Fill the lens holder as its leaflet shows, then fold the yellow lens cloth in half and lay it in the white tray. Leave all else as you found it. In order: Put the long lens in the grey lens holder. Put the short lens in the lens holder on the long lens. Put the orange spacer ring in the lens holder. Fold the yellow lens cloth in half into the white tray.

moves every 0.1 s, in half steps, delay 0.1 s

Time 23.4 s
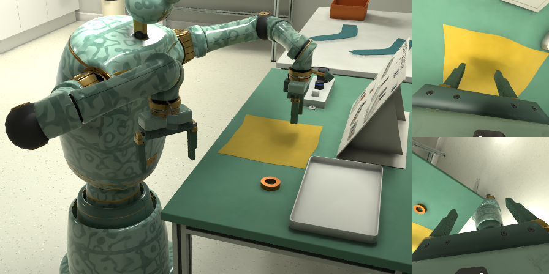C526 R478651516500600500411500454110e413614490 L570674628500600500466500406066e550619700

L463504400
L463504400
L460502400
L460502400
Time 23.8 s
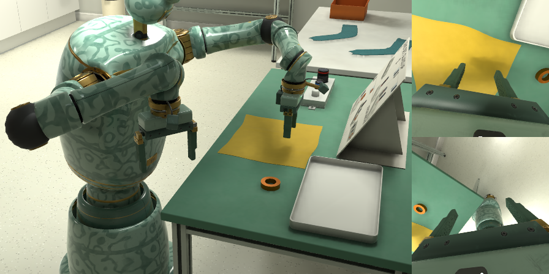C526 R478651516500600500411500454110e413614490 L562675606500600500466500406066e554617680

L461502399500500500500
L463502400
L463502400
L463502400
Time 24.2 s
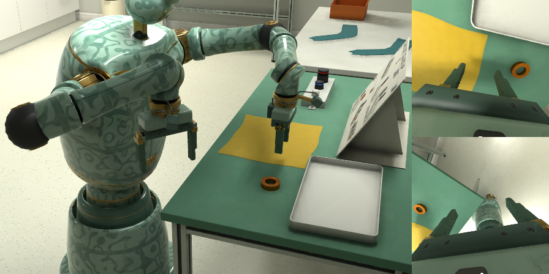C526 R478651515500600500411500454110e413614490 L554676584500600501467501406066e552616658

L464502404
L465504411
L472504427
L480506444
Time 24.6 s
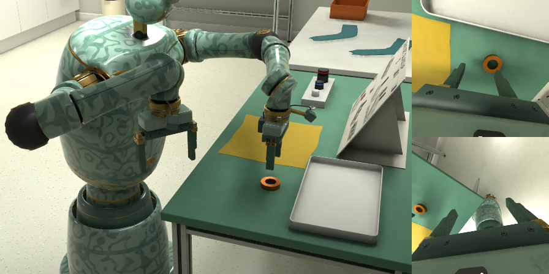C526 R478651515500600500411500454110e413614490 L546677563500600501467501406066e544617637

L490514466
L496520484
L500514497
hold
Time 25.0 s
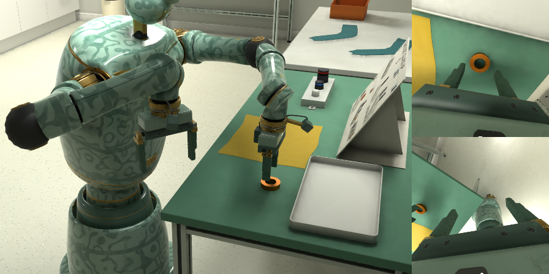C526 R478651515500600500411500454110e413614490 L544681557500600501466501406066e539620629

hold
hold
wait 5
L503516503500500500512
L504534504
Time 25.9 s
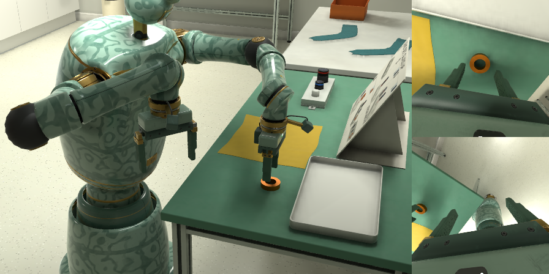C526 R478651515500600500411500454110e413614490 L544681557500600500466500406066e540620629

L504540504
L501536501
L500520500
hold
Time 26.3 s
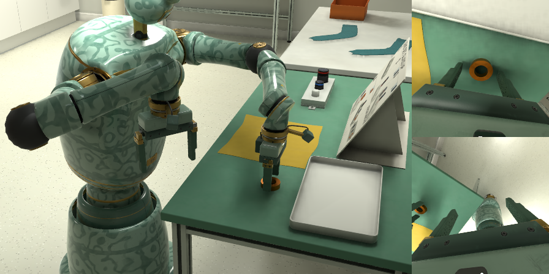C526 R478651515500600500411500454110e413614490 L545689558500600500466500406078e540625629

hold
L499500501499500501460
L499500501499500501460
L500498500500500500460
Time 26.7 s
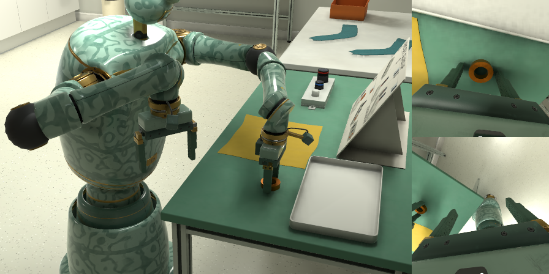C526 R478651515501600500411500454110e413614490 L545690558500600500466500406057e540626629

L500498500500500500460
L499494501500500500490
L499476501500500500490
L500456503499500499490
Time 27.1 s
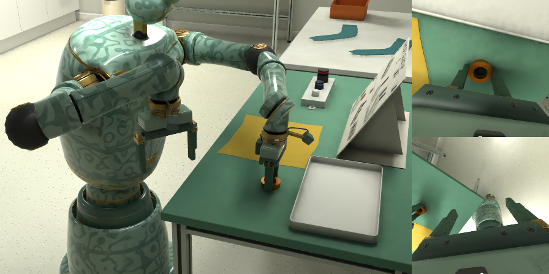C526 R478651515500600500411500454110e413614490 L545689558499600500466500406049e540626629

L507446519
L513450540
L522466567501500501500
L533482590
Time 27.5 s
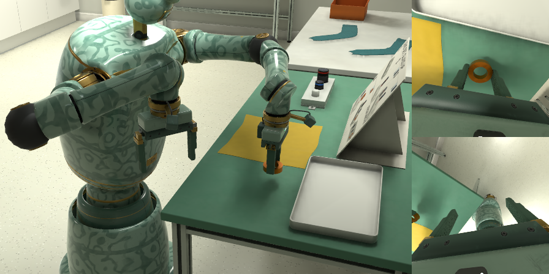C526 R478651515501600500411500454110e413614490 L547678563500600499466499406049e543619634

L539490601
L538492604
L538492607
L538492607
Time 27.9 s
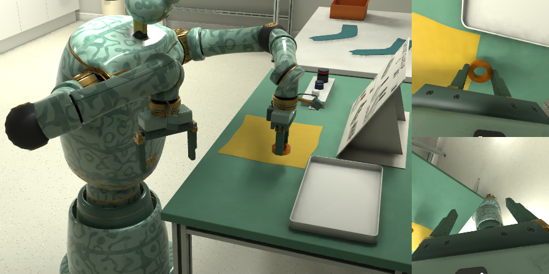C526 R478651515501600500411500454110e413614490 L555676585500600499466499406049e551617655

L540492606
L540492606
L540492606501500499500
L538494607
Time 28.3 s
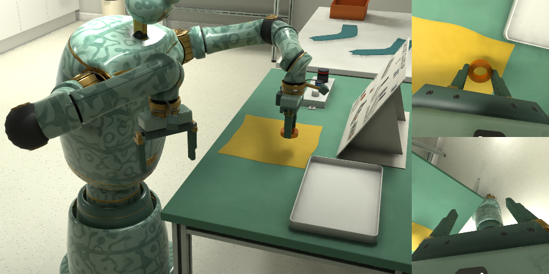C526 R478651515501600500411500454110e413614490 L564675608500600499466499406049e554616677

L538494607
L538492604
L538492604
L540492606
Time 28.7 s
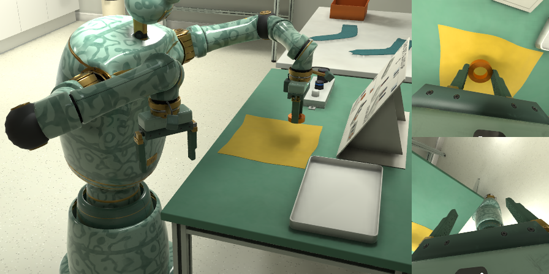C526 R478651516501600500411500454110e413614490 L572673631500600499466499406049e551618698

L540492606
L540492606
L538492604
L538492604
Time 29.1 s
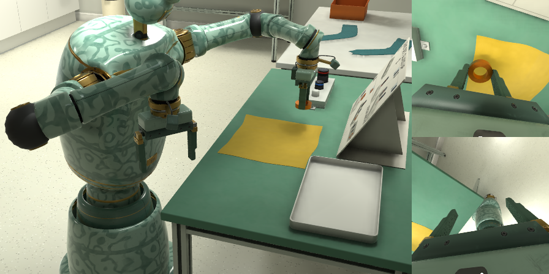C526 R478651516501600500411500454110e413614490 L580672653500600500466500406049e544620714

L538492604
L538494604
L540494606
L538492604500500497500
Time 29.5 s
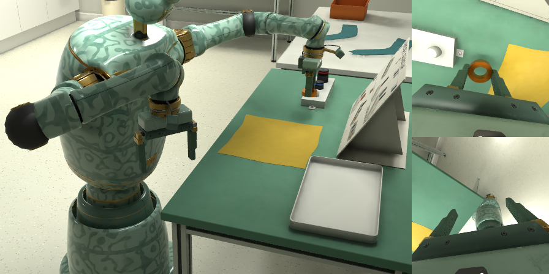C526 R478651516501600500411500454110e413614490 L589670676499600500466500406049e537623724

L537492597
L535494589
L527502571
L519512551
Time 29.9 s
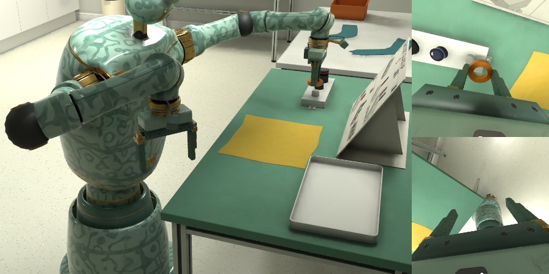C526 R478651516501600500411500454110e413614490 L596669697500600499466499406049e533624729

L511522529
L504524510500500500500
L500516503
hold
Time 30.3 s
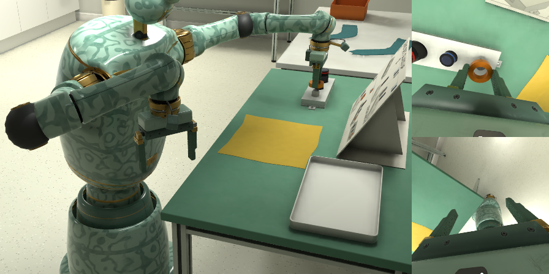C526 R478651516500600500411500454110e413614490 L598674702500600500466500406049e532626730

hold
hold
hold
L499510499500500503500
L499520499500500506500
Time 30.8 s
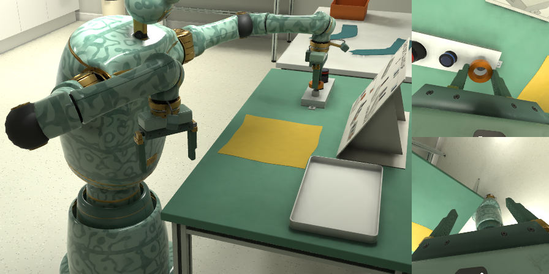C526 R478651516500600500411500454110e413614490 L598674702500600500466500406049e532626730

L500526500
L500526500
L499526499
L499522499
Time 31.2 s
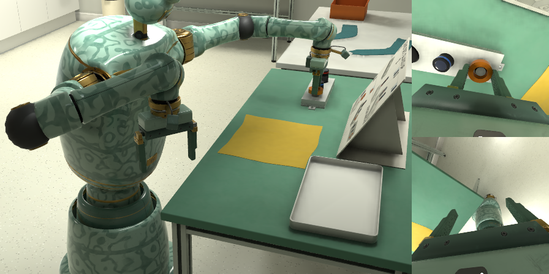C526 R478651516500600500411500454110e413614490 L598680702497600500466499406049e533627729

L499514501
hold
hold
hold
R499500501500500500460 L500500500500500500518
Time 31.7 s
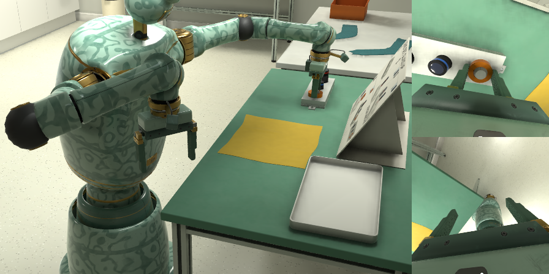C526 R478651516501600500411500454110e413614490 L598683702497600500466499406049e533628729

R499498501500500500460
R500498500500500500460
R500498500500500500476
hold
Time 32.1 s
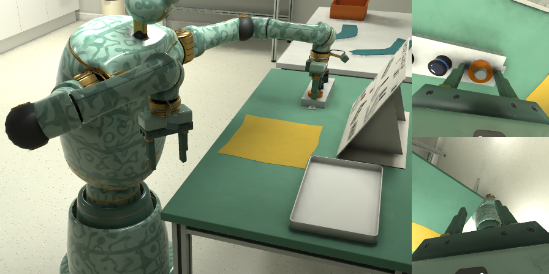C526 R478651516500600500411500454051e413614490 L598683702497600500466499406067e533628729

hold
R505502509500502500500 L499486501
R516508523500508500500 L499466501
R529512542500512500500 L497454497500502500500
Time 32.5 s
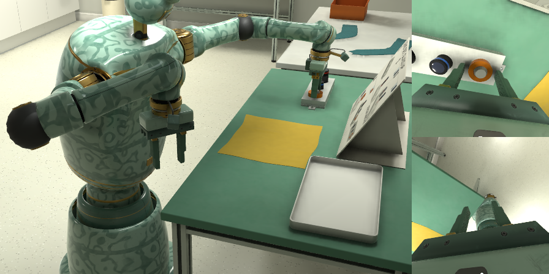C526 R479652517500600500411500455050e414614490 L598681702497600500466499406067e533628729

R540518556500516500500 L493452493500508500500
R547520563500518500500 L488464487500514500500
R549520566500518500500 L482484481500520500500
R549520566501518499500 L479498475500526500500
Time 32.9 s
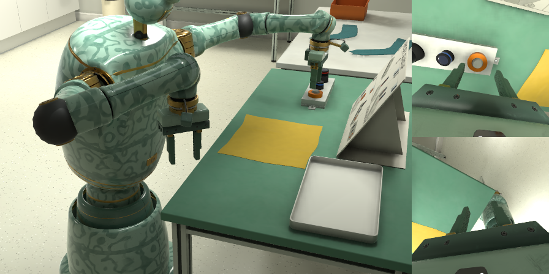C526 R489656529500600499406499466050e427611491 L596672700498600500459499409067e533626730

R549520566501518499500 L478502474500528500500
R549520566501518499500 L477504473500528500500
R549520566501520499500 L477504473500528500500
R549520566501520499500 L477502473500528500500
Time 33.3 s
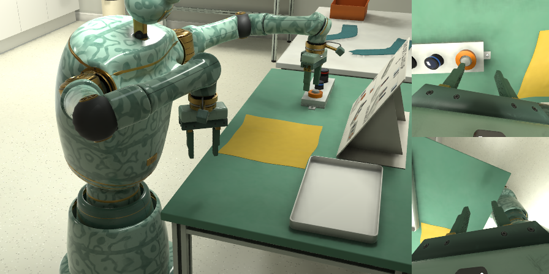C526 R498660541500600499402499478050e446611494 L592673694498600501443500418067e532626730

R549520566501518499500 L477502473500528500500
R548520565501518499500 L477504473499528501500
R549520566501518499500 L477504473497530500500
R549520566501518499500 L477502473499530499500e499496501
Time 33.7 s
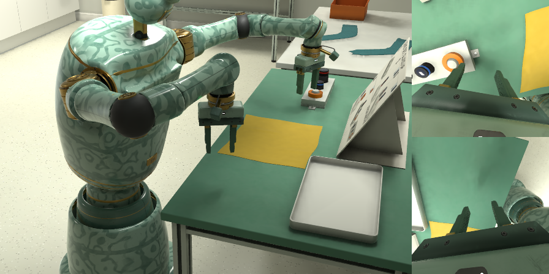C526 R511665557499600500400499494050e463613502 L587674687498600501425499434067e531627731

R551518565501520499500 L477502473500528500500e500494500
R551518565501520499500 L475502471500528500500
R549520566500518497500 L477504473500528500500
R549520566499518499500 L477502473500528500500
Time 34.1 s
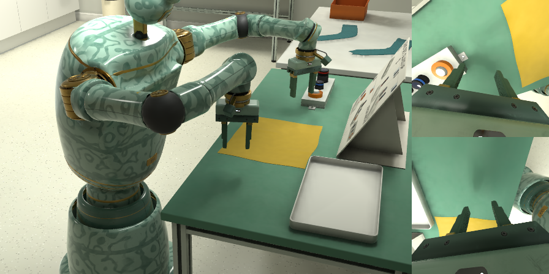C526 R522669572499600500400499509050e478616513 L582675681499600501412500452067e531626731

R548520565500518500500 L477502473499528501500
R549520563501520499500 L477504473497528500500
R551520565500520497500 L477504473499528499500
R548518562500518497500 L477502473500528500500
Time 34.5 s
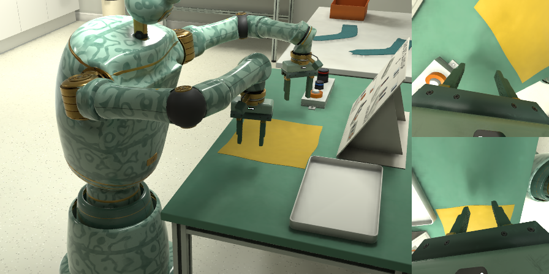C526 R533674586499600500403499523050e489619527 L577676675500600501404500473067e532626730

R541516555500514497500 L477502473500528500500
R533514543501512499500 L477502473500528500500
R523508530501510499500 L477502473499528501500
R515504519 L477504473497528500500
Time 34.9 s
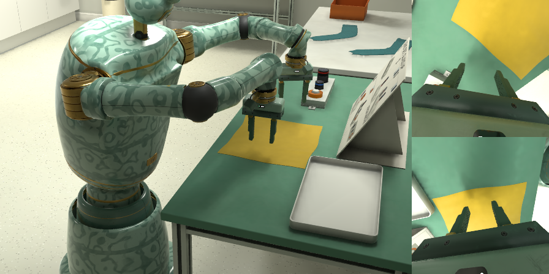C526 R541678597499600500406499533050e496622540 L572676669500600501400500494067e533627729

L477504473499528499500
L477502473500528500500
L475502471500528500500
L477502473500528500500
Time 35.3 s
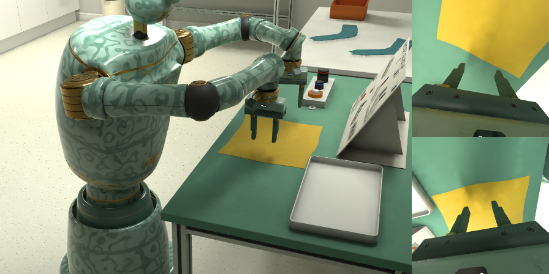C526 R543678599500600500406500534050e497622543 L568677663500600501401500516067e535627727

L481502477499524501500
L483502483499520501500
L488500487499514499500
L492500491499508499500
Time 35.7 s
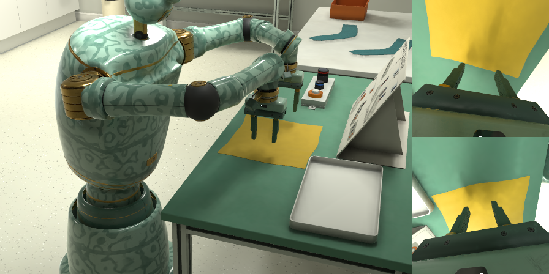C526 R543678599500600500406500534050e497622543 L564678658500600500405500533067e537627725

hold
R500500500
hold
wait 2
R499516499 L500516497500500500482
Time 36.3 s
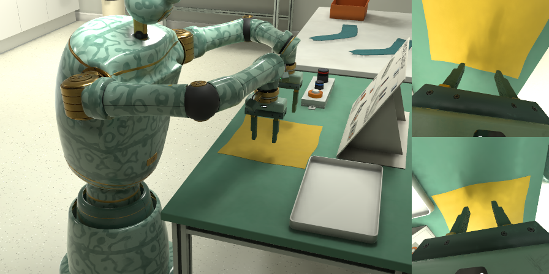C526 R543678598500600500406500534050e497623543 L563678657500600500406500535067e537628724

R499536496 L502536496
R500546494 L503546494e506510492
R500546494 L502546496
R497536497 L500536497500500500500
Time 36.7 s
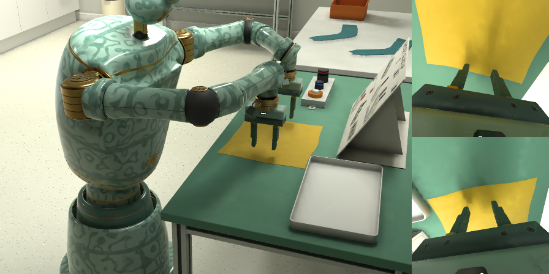C526 R543685598500600500406500534050e497627542 L564685656500600500406500535049e538629724

R499524499 L499524499
R500512500 L499512499
hold
hold
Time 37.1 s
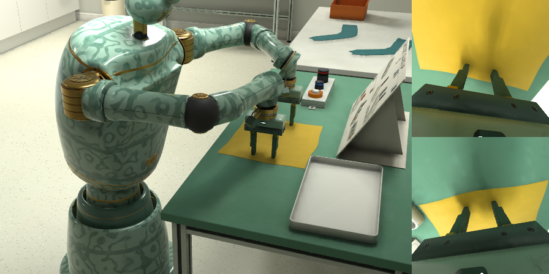C526 R543690597500600500406500534050e497630542 L564690656501600500406500535049e538631723

R500506500
R500508500
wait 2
R500510500500502500490 L497508500499500501490
R500510500500502500490 L497508500499500501490
R500510500500500500490 L500508500500500503490
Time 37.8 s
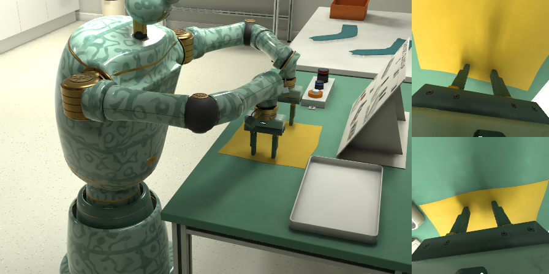C526 R542690597500600500406500534041e497630542 L564690656501600500406501535040e538631723

R501508499500500500490 L500506500501500501490
R501508499500500500490 L500506500500500500490
R500506500500500500490 L499504501499500501490
R500506500500500500490 L499504501499500501490
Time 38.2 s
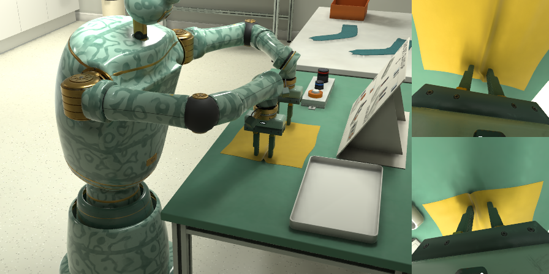C526 R542690597500600500406500534022e497630542 L564690656501600500406501534021e538631723

R500502500500500500490 L499500501501500501490
R500492500500500500490 L499490501501500501490
R500478500500500500494 L500478500500500500494
R499468499500500500488 L499470501499500499495
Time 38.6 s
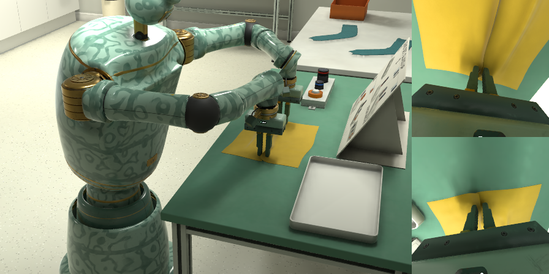C526 R543689597500600500406500534004e497630542 L564689656500600500406500534003e538631723

R497470500 L499470501
R499482501 L499482499
hold
hold
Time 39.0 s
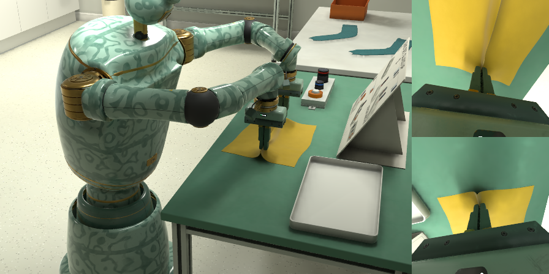C526 R543684597500600500406500534002e497626542 L564684656500600500406500534002e538629723

hold
hold
hold
L497500500
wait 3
R499478499 L500480500
R499456499 L500456500
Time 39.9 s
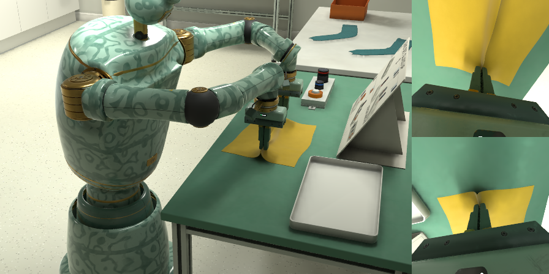C526 R543685597500600500406500534002e497626542 L564684656500600500406500534002e538629723

R497432500 L499430501
R499414501 L497414500
R497404500 L499406499
R494404494499500501500 L497404494501500501500
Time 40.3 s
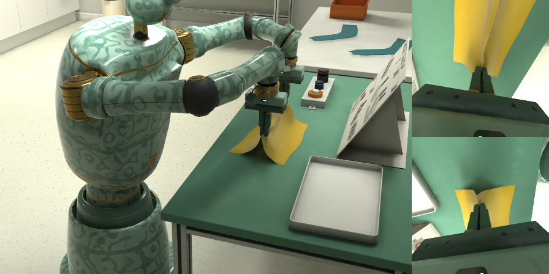C526 R543671597500600500406500534002e496617543 L564670656500600499406501534002e538624723

R491414476e483450491 L489412477
R483428453e477464467 L483428453
R475456424e468476440 L475456424
R474480403499500499500 L473480405501500499500
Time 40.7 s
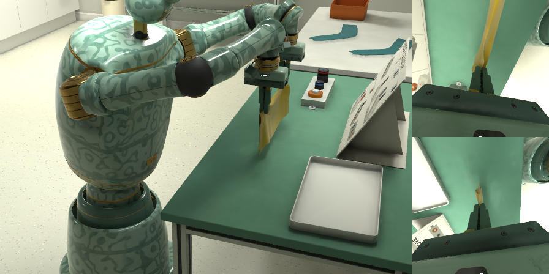C526 R541652592500600500406500534002e492606540 L562652650500600500406500534002e541615717

R490494394496500493500 L488494395499500493500
R513500394495500486500 L510500394495500489500
R539500399492500480500 L536502399492500483500
R560500404489500474500 L556502402489500477500
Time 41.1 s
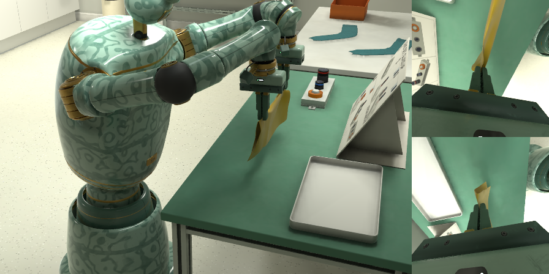C526 R539649570506600498406506534002e483604524 L560649628504600499406504534002e549609699

R573500408488500470500 L570502408489498474500
R578502414488498467500 L574502413488498473500
R581500414488498467500 L578502414488500473500
R581498414490500466500 L578500414488500473500
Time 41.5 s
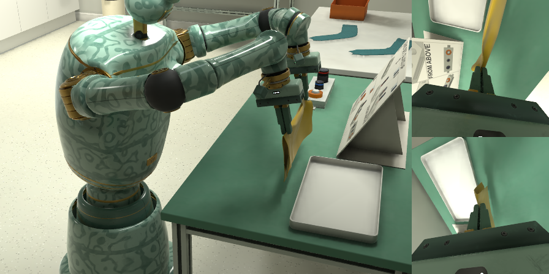C526 R553650550526596491409527532002e479606517 L574650608522597493408523532002e553612682

R583498416490500466500 L578500414488498473500
R581496414490498466500 L578500414488498470500
R580496416490498466500e504542490 L580500416488498470500
R580496416490500466500 L580498416488498470500
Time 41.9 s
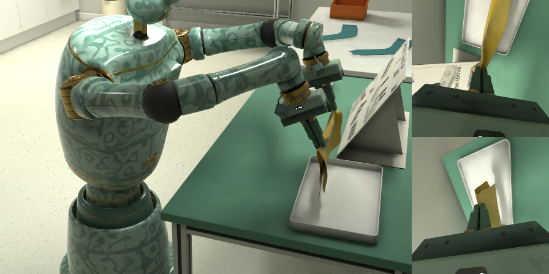C526 R571650531547587484418550528002e478612515 L591650589540591487414542530002e553617665

R580498418488500467500 L577500416489500471500
R575498423489500469500 L573500423489500471500
R558510439491500473500 L558514439492500477500
R539526460493500481500 L539528460493500484500
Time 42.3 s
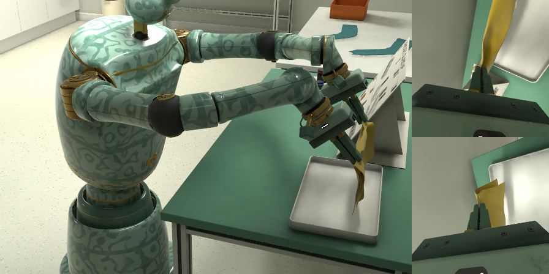C526 R588650512565573478431568523002e481620516 L607650571556581481424559526002e549621647

R516544482 L517546483
R497556500501500501500 L497556500500500500500e504524507
R479562509505500511500 L480562511503500509500e508522514
R466560513507500519500 L466558513505500514500
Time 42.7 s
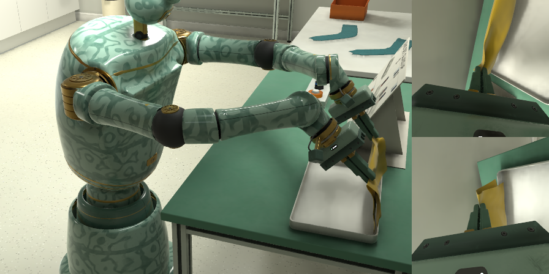C526 R592659507569568476436573522002e482627516 L612659566560577480427563525002e548626642

R459560515508498523500 L459558515507500519500
R457556516508498526500 L460554516508500520500
R456548514506500524500 L457550516508500520500
R454540516507500521500 L454540516507500519500
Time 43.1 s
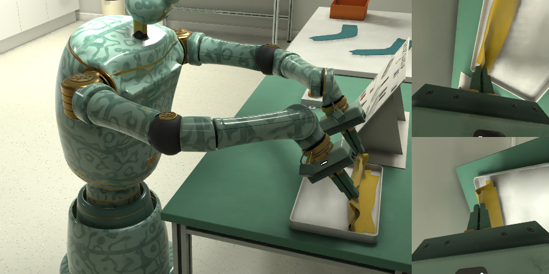C526 R584672510558579481425561525002e480630514 L604672568550585484419553527002e549631644

R453534517508500520500 L453534517505500517500
R453530517507500521500 L453528517505500517500
R453528514507500521500 L453526517505500517500
R453526514507500519500 L454526516507500516500
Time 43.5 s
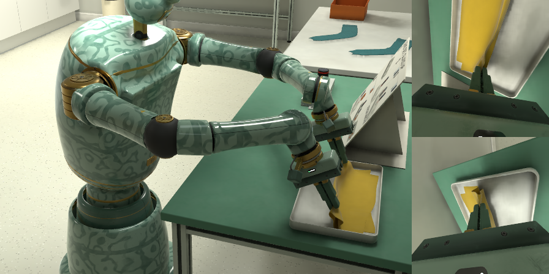C526 R574680513545588485416548528002e478630512 L594681572538591487413540529002e550634647

R459522515505500517500 L460522513505500514500
R469516511505500514500 L467516512504500513500
R481508507503500509500 L481508509
hold
